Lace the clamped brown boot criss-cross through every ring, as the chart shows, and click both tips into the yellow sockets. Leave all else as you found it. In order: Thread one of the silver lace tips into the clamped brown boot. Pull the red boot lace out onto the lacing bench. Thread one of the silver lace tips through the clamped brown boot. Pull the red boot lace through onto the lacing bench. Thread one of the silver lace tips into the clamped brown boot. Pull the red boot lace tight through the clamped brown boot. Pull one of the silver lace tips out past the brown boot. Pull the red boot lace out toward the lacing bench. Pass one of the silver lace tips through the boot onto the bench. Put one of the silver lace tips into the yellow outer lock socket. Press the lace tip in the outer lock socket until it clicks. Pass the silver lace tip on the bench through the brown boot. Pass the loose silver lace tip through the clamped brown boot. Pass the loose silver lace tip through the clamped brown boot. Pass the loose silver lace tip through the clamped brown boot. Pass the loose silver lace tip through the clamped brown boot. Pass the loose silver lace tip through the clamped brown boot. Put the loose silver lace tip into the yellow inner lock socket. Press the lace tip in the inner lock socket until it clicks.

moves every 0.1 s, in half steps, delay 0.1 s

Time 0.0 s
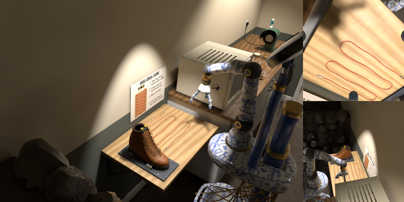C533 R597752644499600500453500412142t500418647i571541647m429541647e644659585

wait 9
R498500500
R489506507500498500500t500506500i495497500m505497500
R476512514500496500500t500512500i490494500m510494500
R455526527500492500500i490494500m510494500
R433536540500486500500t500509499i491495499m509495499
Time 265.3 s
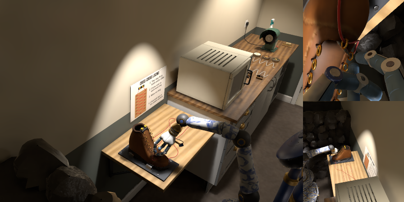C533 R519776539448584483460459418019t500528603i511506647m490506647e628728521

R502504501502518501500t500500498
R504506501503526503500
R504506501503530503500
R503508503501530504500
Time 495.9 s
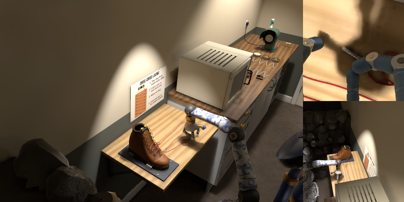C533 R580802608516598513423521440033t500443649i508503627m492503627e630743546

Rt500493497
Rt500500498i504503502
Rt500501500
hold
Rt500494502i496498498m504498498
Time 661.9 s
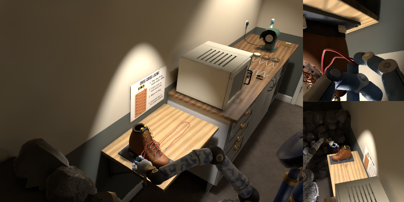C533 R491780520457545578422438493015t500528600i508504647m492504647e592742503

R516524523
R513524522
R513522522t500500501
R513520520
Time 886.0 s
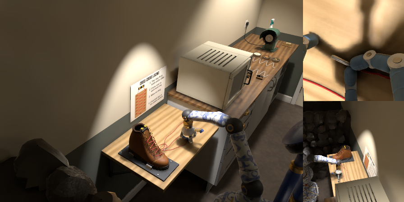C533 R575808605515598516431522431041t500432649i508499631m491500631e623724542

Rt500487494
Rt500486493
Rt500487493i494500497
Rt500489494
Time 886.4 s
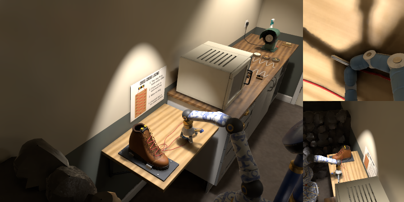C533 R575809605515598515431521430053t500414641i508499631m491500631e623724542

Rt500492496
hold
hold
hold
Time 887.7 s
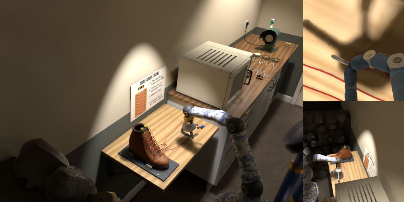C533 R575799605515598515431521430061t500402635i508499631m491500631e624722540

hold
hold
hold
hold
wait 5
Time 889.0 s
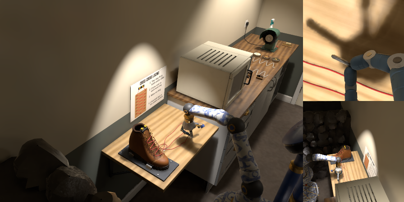C533 R574796604513598515425519437061t500402635i508499631m491500631e624722539

R466460479506566527500
R461454474504578534500
R459452473500584537500
R458450471498586535500
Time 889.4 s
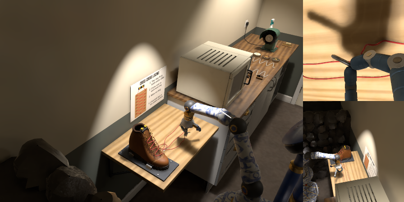C533 R566788600499599515402502481061t500402635i508499631m491500631e624718534

R459450473494586534500
R455452474490584537500
R453456474483582541500
R447460473476578545500
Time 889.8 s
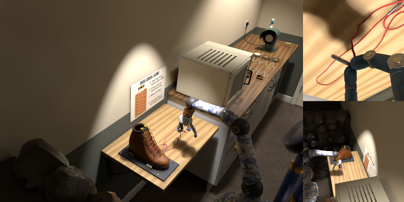C533 R557778594483597515412478542061t500402635i508499631m491500631e625714528

R439468475469572550500
R433472477462566556500
R431474477456562558500
R429474476449560555500
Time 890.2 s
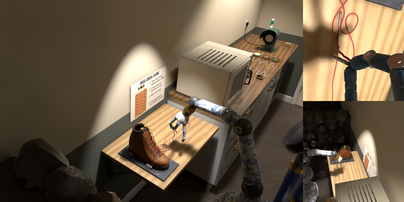C533 R543771588454589507455470584061t500402635i508499631m491500631e627712525

R429476476443556554500
R429478478438550553500
R434478480440544549500
R440482481444536542500e511508520
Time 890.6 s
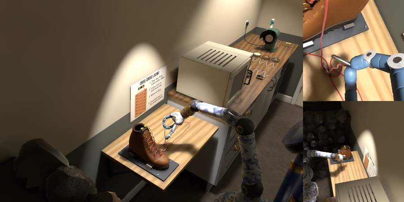C533 R528765583426568498498501600061t500402635i508499631m491500631e629712525

R447488477456524531500
R455494474468514522500
R457498467482508512500
R463502465493504506500
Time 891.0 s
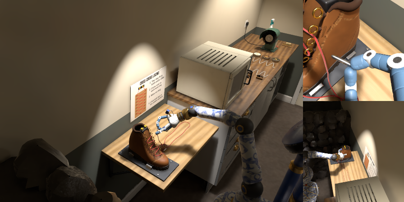C533 R517762578414551494511531594061t500402635i508499631m491500631e630713528

R468504468
R476502475
R487502487
hold
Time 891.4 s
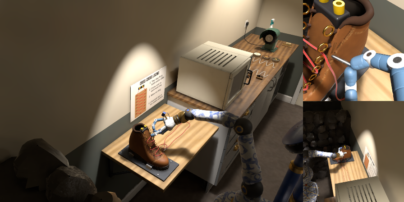C533 R511762572413550494512533594061t500402635i508499631m491500631e628713527

hold
hold
hold
hold
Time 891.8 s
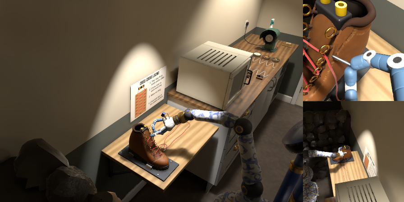C533 R511763572413550494512532594061t500402635i508499631m491500631e628713527

hold
hold
hold
hold
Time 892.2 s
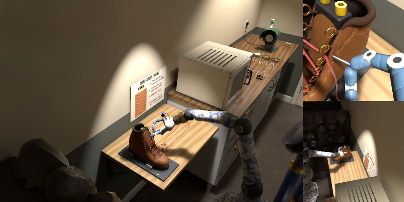C533 R511763572413550494512532594061t500402635i508499631m491500631e628713527

hold
hold
hold
hold
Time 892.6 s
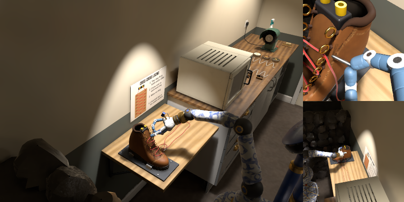C533 R511763572413550494512532594061t500402635i508499631m491500631e628713527

R500498498496500501500
R499498494490500502500
R497496495488500501500
R497496495488500501500
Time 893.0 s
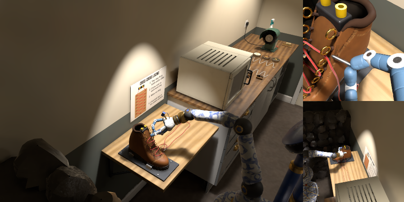C533 R511762571413549492512537592061t500402635i508499631m491500631e628713527

R499498496
hold
hold
hold
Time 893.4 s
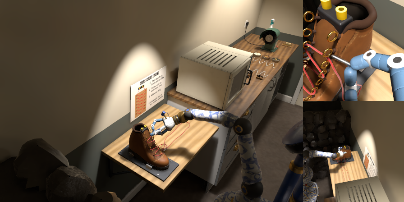C533 R510762570413548490512540591061t500402635i508499631m491500631e627713528

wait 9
R500500500500502500500
R500498498504504501500
R501496498509508502500
R501496498513512503500
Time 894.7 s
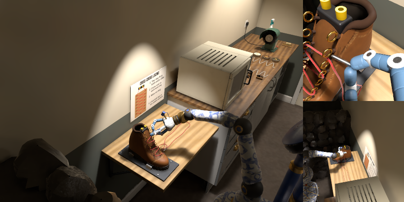C533 R510762570413548491513539591061t500402635i508499631m491500631e628713527

R501496496513512503500
R500498492509508502500
R498496492
R496496491
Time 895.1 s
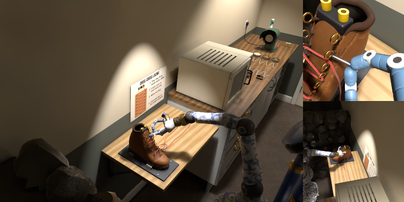C533 R510761570411546501519532593061t500402635i508499631m491500631e630711523

R495496489
R497496488
R498496490
R496496491
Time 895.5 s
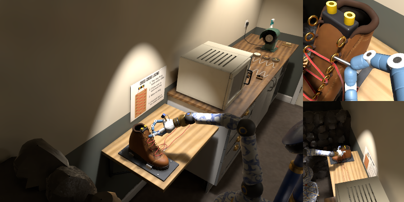C533 R510761568411546502519532593061t500402635i508499631m491500631e630710522

R496498491
hold
hold
hold
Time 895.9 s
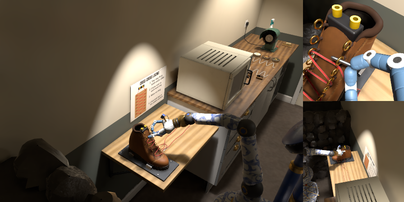C533 R509760566411546502519532593061t500402635i508499631m491500631e630710521

hold
R500500500495504505500
R500502498488506509500
R501502498484508512500
R500502498484508512500
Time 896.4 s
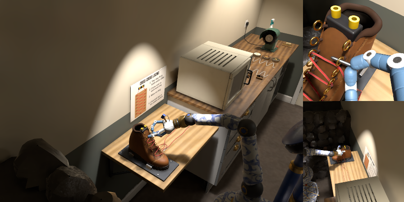C533 R509760566410544502520536591061t500402635i508499631m491500631e630710521

R500502498484508512500
R500504498486508509500
R500502500491506506500
R500500500
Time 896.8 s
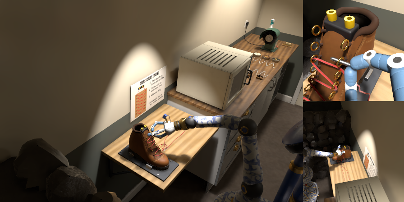C533 R509761565407537503522548585061t500402635i508499631m491501631e632710523

hold
hold
hold
R500498498499496502500t500516509i537525516m464524516
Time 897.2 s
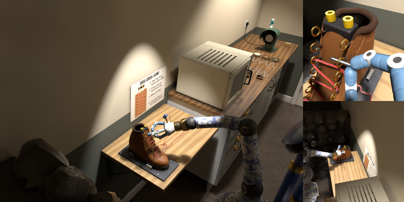C533 R509761565407536504522549584061t500402635i508499631m491501631e632710523

R499498496497490507500t500537512i555536513m446535514
R500498498496488509500t500533510i552536509m448534510
R496506499496488507500t500517504i530520500m445536502
R493506497496488507500t500497500i512508500m448531488
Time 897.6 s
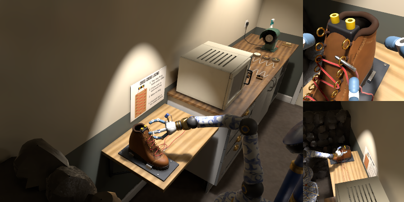C533 R510760565405532497515552584107t500434647i556532646m454529646e633710525

R503498495496488509500t500487500i509505502m459521484
R508496498496492507500m480509492
R513494501497494505500t500493500m509493507
R520492497i501500500m520487513
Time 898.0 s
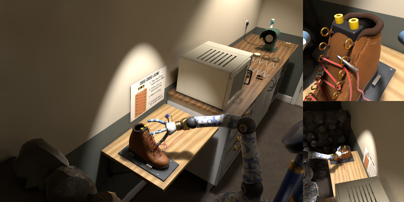C533 R510760564404527490507555583142t500423647i567539647m411553634e633712528

R522492499502498501500m519488511
R522490497509496502500m511493505
R518494498515494505500
R512496497522492507500
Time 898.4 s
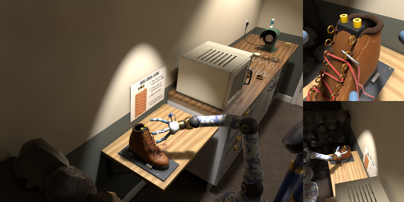C533 R515758564404526488504551586141t500422647i568539647m431540646e635711527

R508496498526492506500
R506496499526490506500
R505496497526490506500
R505498497527490508500
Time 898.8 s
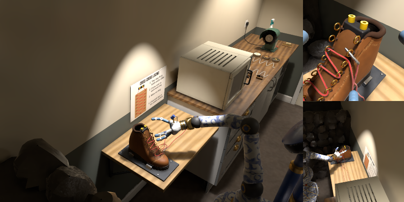C533 R516757563404523487496535594141t500422647i568539647m432539646e636711526

R505498497529492510500
R508498498529492510500
R507496496531490509500
R507496496531490509500
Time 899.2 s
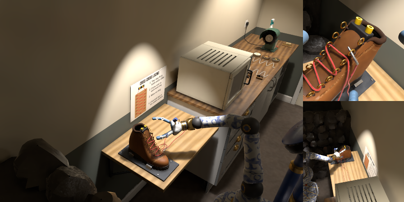C533 R518757563403520485488514598141t500422647i568539647m432539646e637711526

R505498497531492509500
R505498497529492510500
R505496497529492510500e508502508
R508496498527494508500
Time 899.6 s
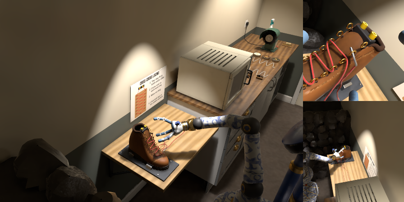C533 R519756562403517483482491598141t500422647i568539647m432539646e637711527

R508498498525494509500
R505498497525494509500
R503498497524494507500
R503496497522494505500
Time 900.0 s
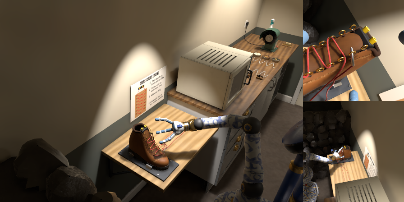C533 R520755562403514482479472594141t500422647i568539647m432539646e639711528

R504498499516496507500
R504500499509498504500
hold
hold
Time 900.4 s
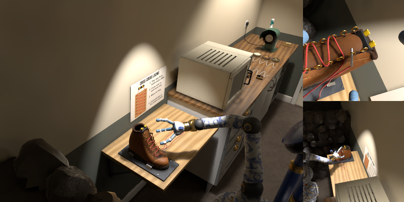C533 R521755561403513481478462590141t500422647i568539647m432539646e639711528

hold
Rt500503501i494497502m506496502
Rt500514504i490494503m510494503
Rt500514504i490494503m510494503
Rt500515504i490494503m510494503
Rt500515503i490494502m510494502
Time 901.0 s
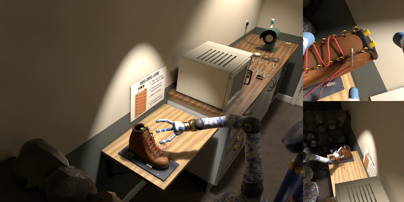C533 R521755561403513481478462590122t500432650i560534649m440535649e639711528

Rt500515502i490494502m510494502
Rt500515501i490494501m510494501
Rt500515501i490494501m510494501
Rt500515499i490494500m510494500
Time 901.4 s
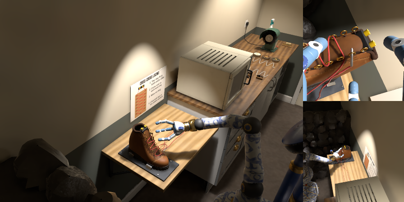C533 R521755561403513481478462590093t500450653i549528651m450528651e639711528

Rt500515499i490494500m510494500
Rt500516497i490494499m510494499
Rt500516496i490494499m509495499
Rt500515496i500500499m502500499
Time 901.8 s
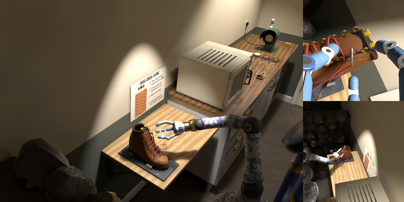C533 R521755561403513481478462590063t500468652i538521651m462522651e639711528

Rt500511496i490495498m505497498
Ri490495498m505498499
Ri491495498m505497498
Ri492495498m505497498
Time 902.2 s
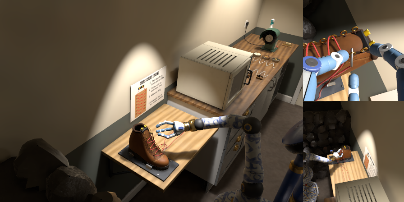C533 R521755561403513481478462590042t500484647i529517650m468518649e639711528

Ri493496499
Ri494496499m503498498
Ri494496499
Ri493496499
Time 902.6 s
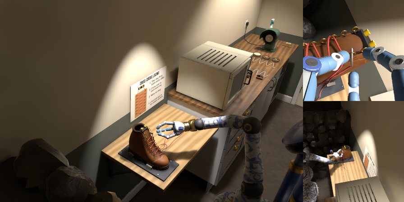C533 R521755561403513481478462590031t500484647i520512648m473516647e639711528

hold
hold
R492504500
R484508502
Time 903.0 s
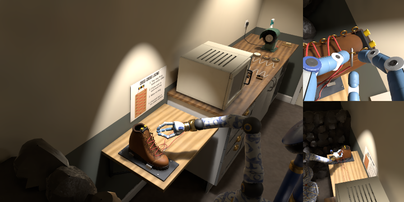C533 R521755561403513481478462590025t500484647i514508647m474515646e639711528

R480510503
R484508502
R490506500
R496502501
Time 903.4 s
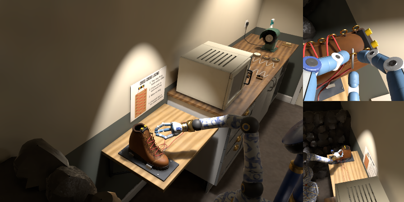C533 R517757561403513481478462590025t500484647i513508647m474515646e637713531

hold
hold
R497502503502498501500
R493506506502492501500
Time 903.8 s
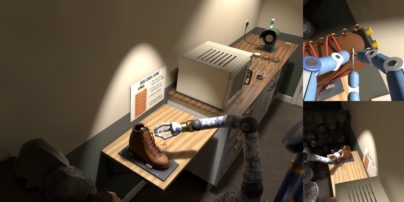C533 R517757562403513481478462590025t500484647i513508647m474515646e637713531

R490510509503488503500
R490512509503486503500
R491506504502490501500
R493500497502494500500
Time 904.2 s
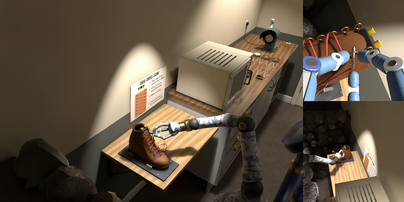C533 R515759563404511473471460587025t500484647i513508647m474515646e635717537

R496496493505496497500
R499494494507496494500
R499492494510500491500
R498492492512504489500
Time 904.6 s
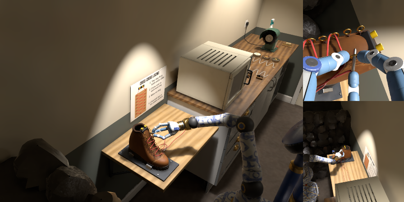C533 R514758562405515471468457584025t500484647i513508647m474515646e634717537

R496494493511506487500
R497496497508506490500
R500496500505504495500
hold
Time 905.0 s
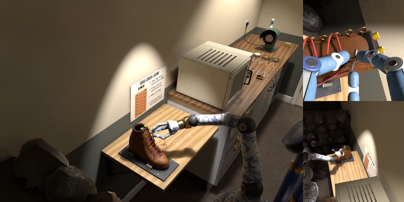C533 R514758561406524476467454583025t500484647i513508647m474515646e634714532

hold
hold
hold
hold
R500504500498504500500
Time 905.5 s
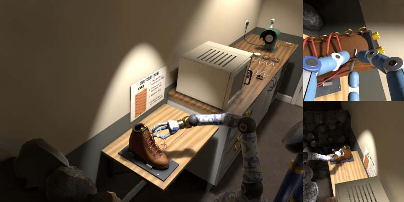C533 R514757561406524476468454582025t500484647i513508647m474515646e634713531

R500506498498506500500
R499504496498508499500
R499504494498508499500
R499500494501508496500
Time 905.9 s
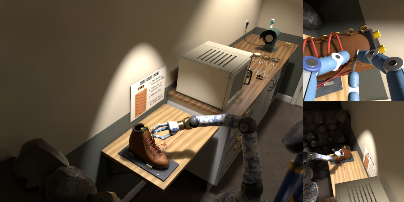C533 R514758561405524480471455585025t500484647i513508647m474515646e634713530

R497498495506510492500
R497494495510512489500
R497496495509512488500
R497496497508510490500
